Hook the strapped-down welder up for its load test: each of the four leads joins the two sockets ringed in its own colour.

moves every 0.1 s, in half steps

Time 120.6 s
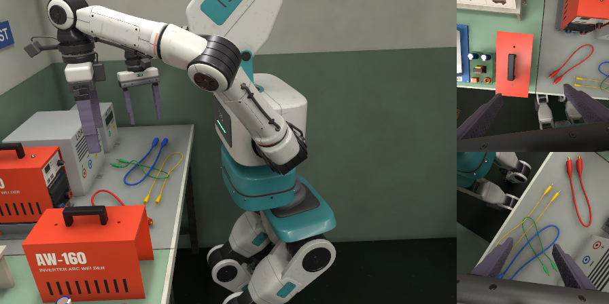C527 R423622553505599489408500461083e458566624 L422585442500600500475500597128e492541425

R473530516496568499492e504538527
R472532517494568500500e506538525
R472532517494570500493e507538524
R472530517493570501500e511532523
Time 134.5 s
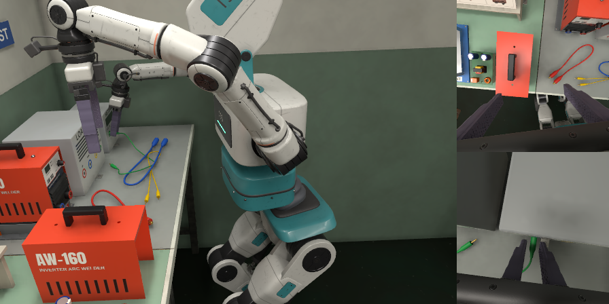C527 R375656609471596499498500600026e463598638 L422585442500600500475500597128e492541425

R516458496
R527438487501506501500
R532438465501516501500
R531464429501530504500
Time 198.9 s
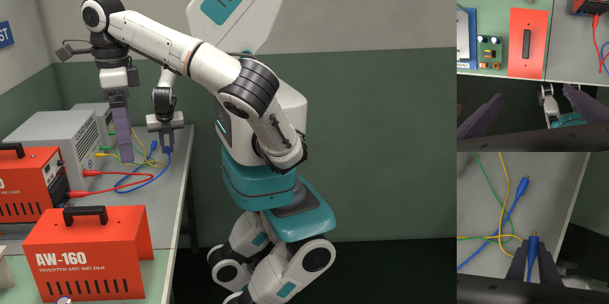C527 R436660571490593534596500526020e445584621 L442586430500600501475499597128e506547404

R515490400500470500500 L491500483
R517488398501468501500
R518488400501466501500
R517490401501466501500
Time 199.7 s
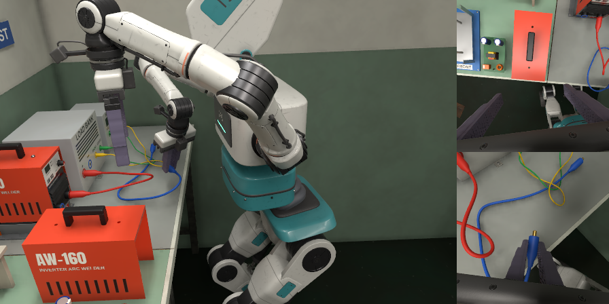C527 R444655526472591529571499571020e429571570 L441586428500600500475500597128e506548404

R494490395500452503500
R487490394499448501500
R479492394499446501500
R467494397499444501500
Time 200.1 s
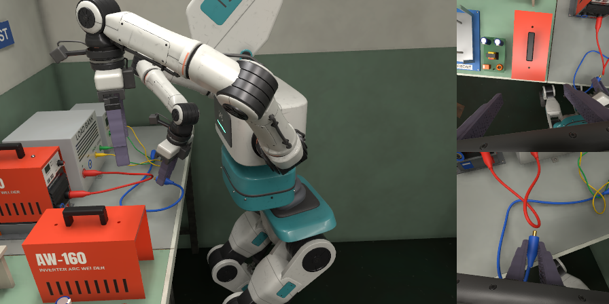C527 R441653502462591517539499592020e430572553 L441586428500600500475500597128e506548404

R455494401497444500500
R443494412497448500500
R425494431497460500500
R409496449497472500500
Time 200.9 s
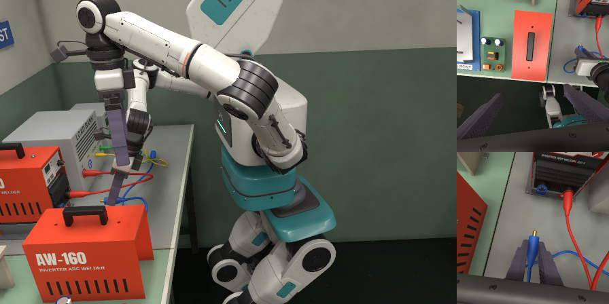C527 R406652478460591498495500600020e427580553 L441586428500600500475500597128e506548404

R398512500500506503500
R415512500
R436514502
R456512502
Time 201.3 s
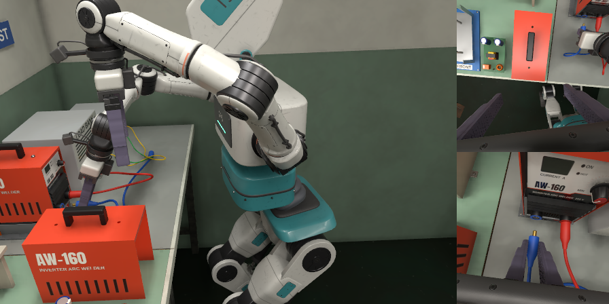C527 R387655478459591499498500600020e426584552 L441586428500600500475500597128e506548404

R479508499
hold
R500500500
hold
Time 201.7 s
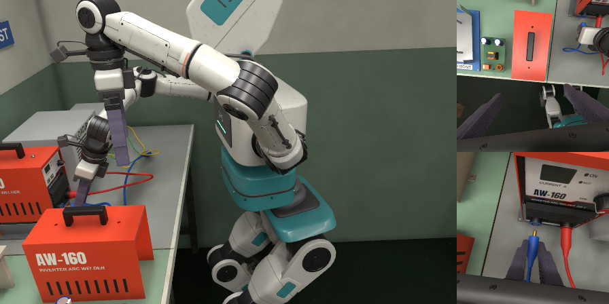C527 R384656478458591499498500600020e426585551 L441586428500600500475500597128e506548404

hold
hold
hold
hold
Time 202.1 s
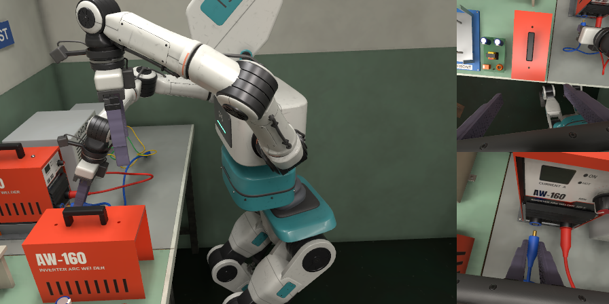C527 R384656478459591499498500600020e426585551 L441586428500600500475500597128e506548404

R499500499
R494502497
R492504497
R490502499
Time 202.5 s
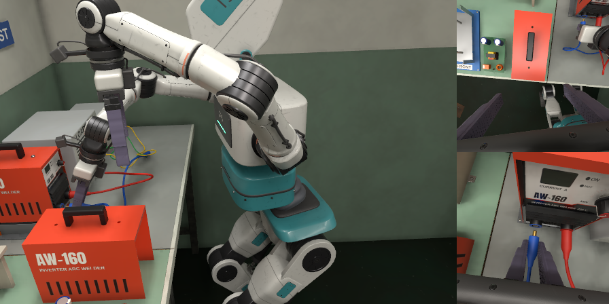C527 R382657477459591499498500600020e426586551 L441586428500600500475500597128e506548404

R489500500
R487500499
R487500499
R489500500
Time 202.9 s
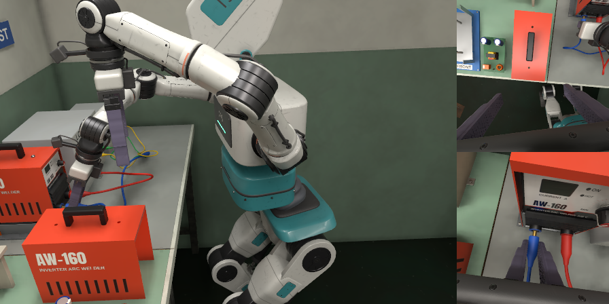C527 R380657477459591499498500600020e426586550 L441586428500600500475500597128e506548404

R489500500
R487500499
R484500499
R480500500
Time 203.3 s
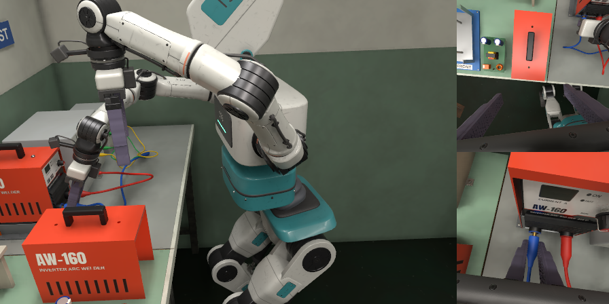C527 R379657477460591500498500600020e426587549 L441585428500600500475500597128e506548404

R477500500
R477500500
R473500499
R469500500
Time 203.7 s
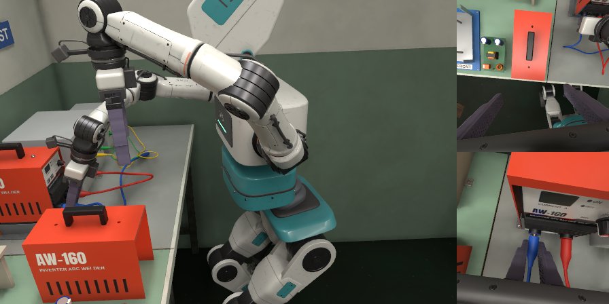C527 R378657477461592500498499600020e427587548 L442585428500600500475500597128e506548404

R466500500
R462500499
R465500499
R459500499497500508500
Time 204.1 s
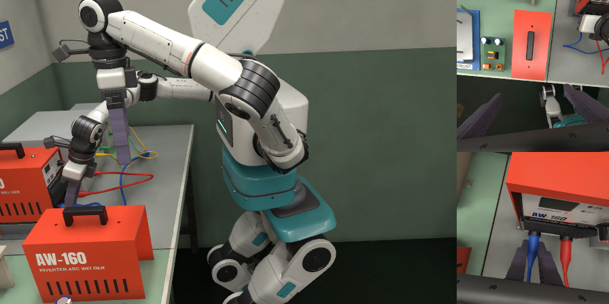C527 R377657477462592500498499600020e427588548 L442585428499600500475500597128e506548404

R496504499500500500500
hold
hold
hold
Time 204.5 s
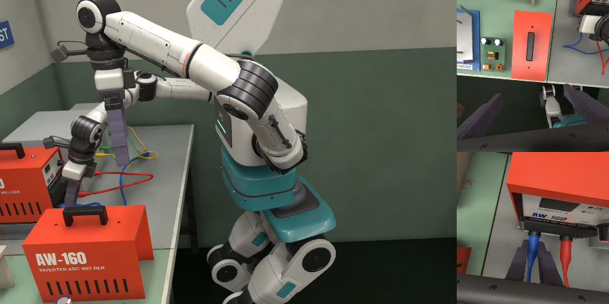C527 R377657477462592501498499600020e426588548 L441585428500600500475500597128e506548404

hold
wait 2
R499504499
R504504499
hold
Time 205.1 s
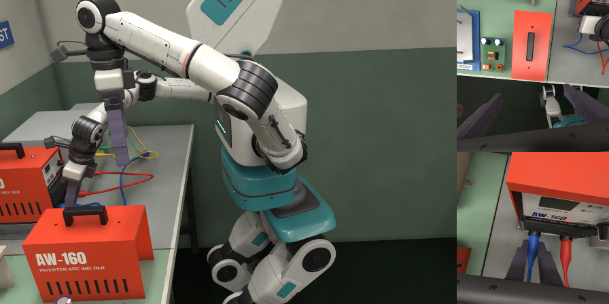C527 R377657477461592500498499600020e426588548 L441586428500600500475500597128e506548404

hold
R504504499
hold
R504504499500500497515
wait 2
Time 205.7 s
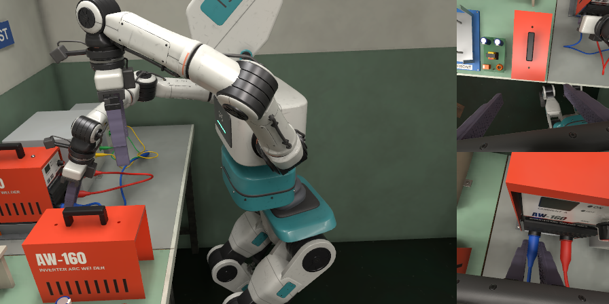C527 R377657477461592500499499600020e427588548 L441586428500600500475500597128e506548404

hold
hold
hold
R501498501
R508484500
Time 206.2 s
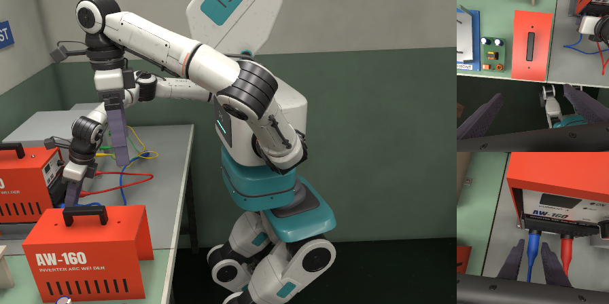C527 R378657477462593500498499600035e426588548 L441586428500600500475500597128e506548404

R518466501
R531444511500504500500
R538434530500514500500
R537454565501532501500
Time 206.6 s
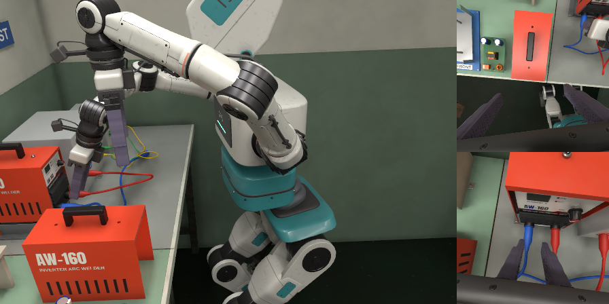C527 R385645482462592503506499600035e427581552 L441586428500600500475500597128e506548404

R533484600501550501500
R529498619500558500500
R527502623501560499500
R530504623503560500500
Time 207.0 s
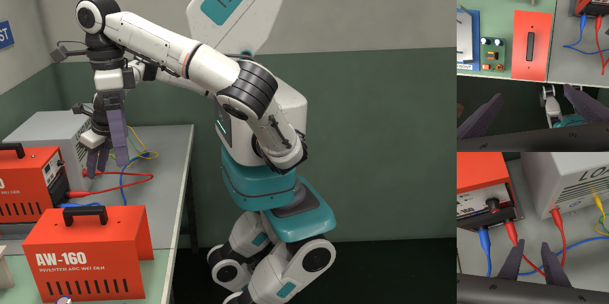C527 R391644508466592519547500588035e427576567 L441586428500600500475500597128e506548404

R530506623503560500500e506490568
R530506623503560500500e510490569
R530504620503560500503e511496571
R531504619501560499500e514502574
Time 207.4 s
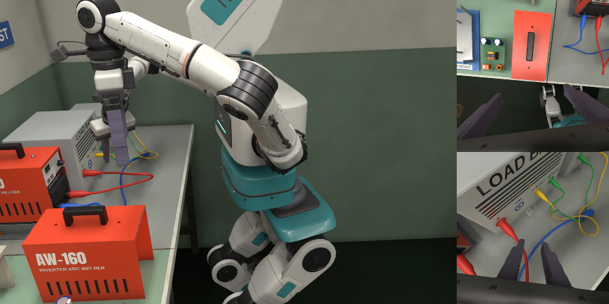C527 R397644534476592533581500559035e428575583 L441586428500600500475500597128e506548404

R533504620501560499500e523492571
R533504620504560499500e531484571
R533504617504558499500e531496571
R530504609503556500500e531510573
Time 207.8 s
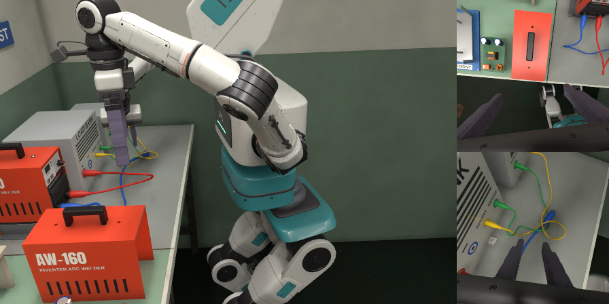C527 R404645560493591541598499518038e434573600 L441586428500600500475500597128e506548404

R527504598503550500500e530516566
R523502573503538500500e526510548
R514500548501526499500
R506500523501512499500
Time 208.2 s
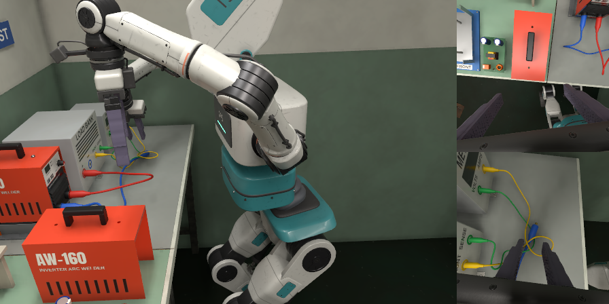C527 R408646574504591541600499493038e440576612 L441586428500600500475500597128e506548404

R501502507
hold
R500500500
R500500503500500500496
R501508513493500501500
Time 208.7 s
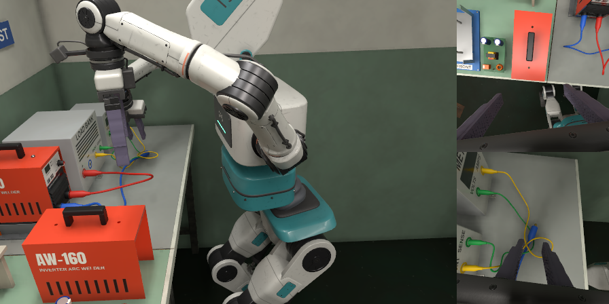C527 R408646575504591542600499492038e441576613 L441586428500600500475500597128e506548404

R504518524483498503500
R507530541472496503500
R509540554463496503500
R509554548469498503500
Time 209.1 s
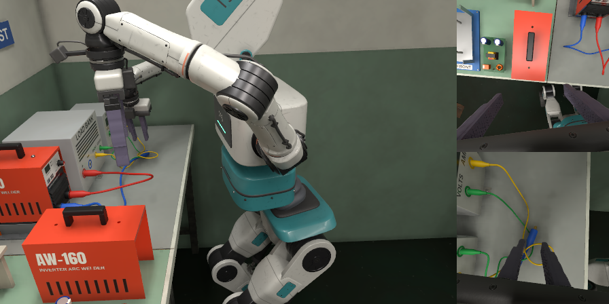C527 R410652583502597523600499495034e452585629 L441586428500600500475500597128e506548404

R506564534480498503500
R503560517492498500500
R499550504497500500500
R496540493
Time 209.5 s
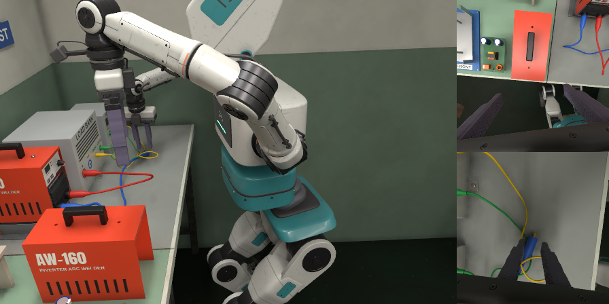C527 R410665588501599513600500496034e459593635 L441586428500600500475500597128e506548404

R496532487
R496526493
R499524499500500500466
R500514500
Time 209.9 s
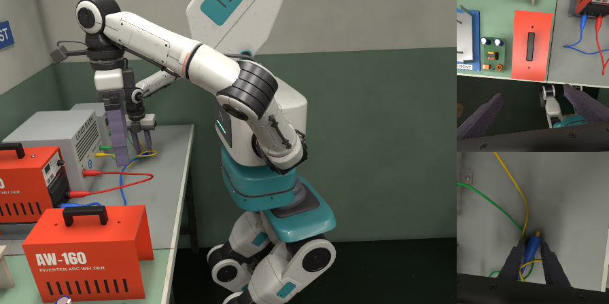C527 R410671586501599514600500495034e457594634 L441586428500600500475500597128e506548404

hold
R501500501
hold
hold
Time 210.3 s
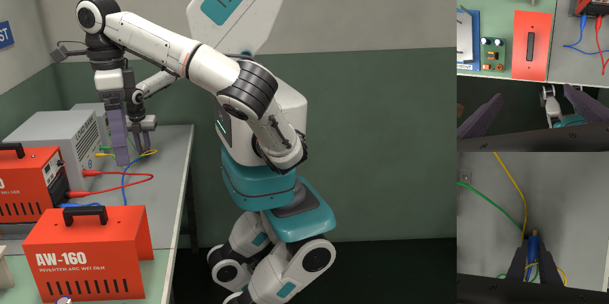C527 R410672587501599513600500495020e457594634 L441586428500600500475500597128e506548404

hold
hold
R501482496506496500500
R503460489514492500500e479472482
R501440482520488500500e469460472
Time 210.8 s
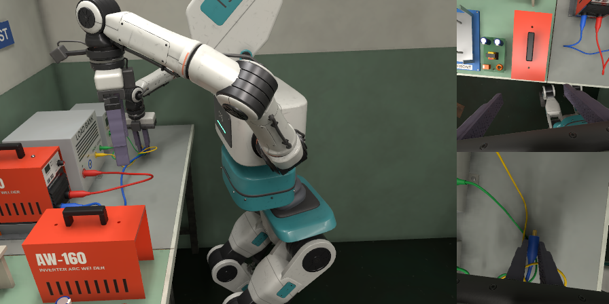C527 R410666585500598520600500499020e455592632 L441586428500600500475500597128e506548404

R503430477523482500500e465458465
R501436470523472500500e463456458
R497446463520460500500e466460458
R491460460516454501500e473466462
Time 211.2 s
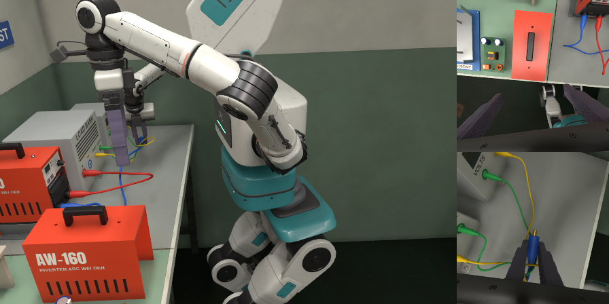C527 R410653578492593535597500524020e448582624 L441586428500600500475500597128e506548404

R489470458513450504500
R486476458510448504500
R484480456507450504500
R480488455503450503500
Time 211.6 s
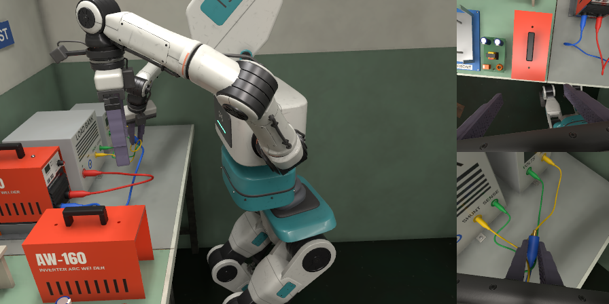C527 R407648569475590535581500559020e444577617 L441586428500600500475500597128e506548404

R476496456500448500500
R473502456499448499500e499498496
R472504455497448497500e500500500
R470504453497448497500e499504501
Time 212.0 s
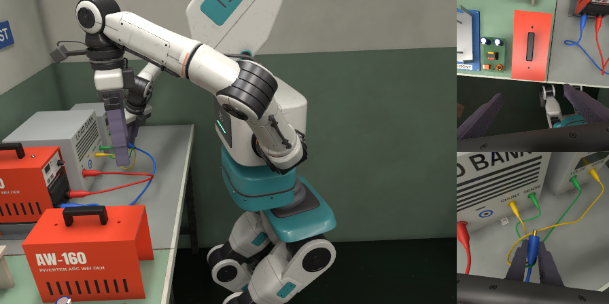C527 R401648559465591522551499586020e443577616 L441585428500600500475500597128e506548404

R470506453494450497500
R465512453496450496500
R456518453497452494500
R446526455497456494500
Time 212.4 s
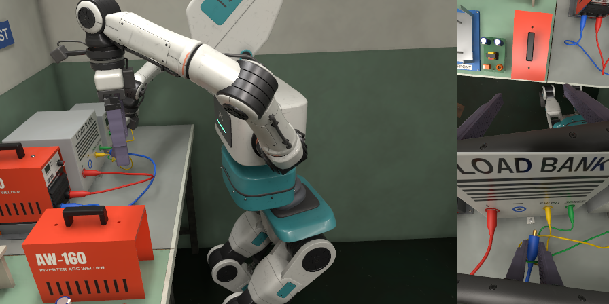C527 R392651548464593506516499599020e441580615 L441586428500600500475500597128e506548404

R443530461497462494500
R453530473500474497500
R466526486500486500500
R483516494
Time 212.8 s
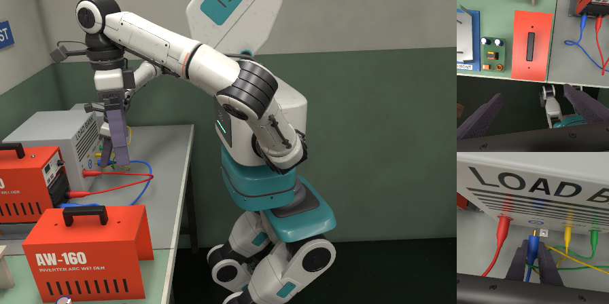C527 R383658543465594500498499600020e437583611 L441586428500600500475500597128e506548404

hold
R500500500
hold
hold
R497498500499500499500
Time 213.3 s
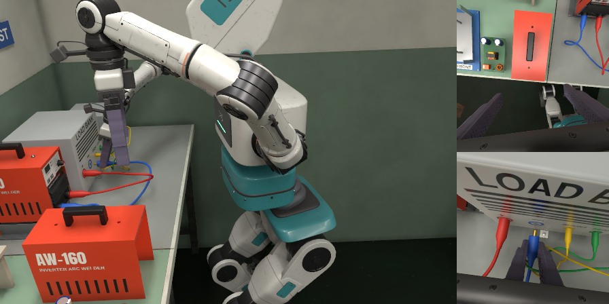C527 R383658543465594500498500600020e437583611 L441586428500600500475500597128e506548404

R492496500
R489498500e500494497
R489500500
R489500500
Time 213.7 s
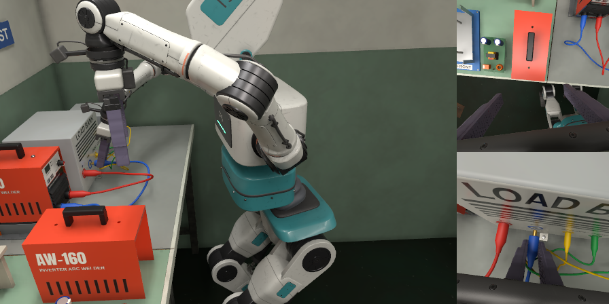C527 R380657543466594499498500600020e436583611 L441586428500600500475500597128e506548404

R489500500
R489500500
R490500499
R486498500
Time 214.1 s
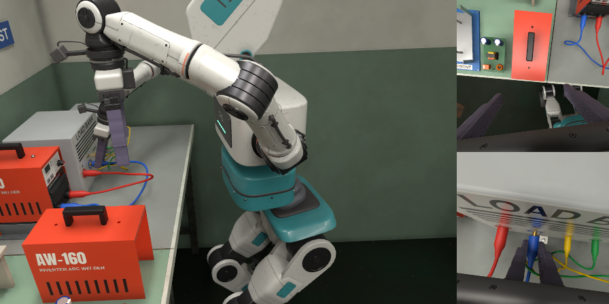C527 R378658543467594499498500600020e436583609 L441586428500600500475500597128e506548404

R486498500
R483498500
R483498500
R480498500500500503500
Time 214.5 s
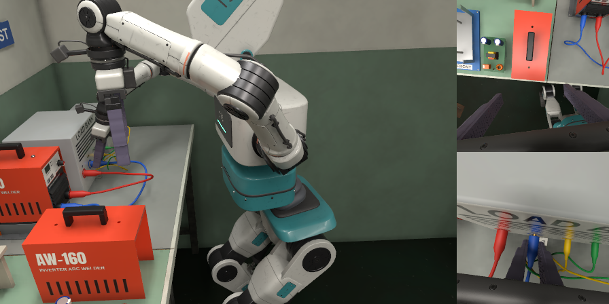C527 R377658543468595499498500600020e435583608 L441585428500600500475500597128e506548404

R477498500
R477498500
R475498500
R469498500
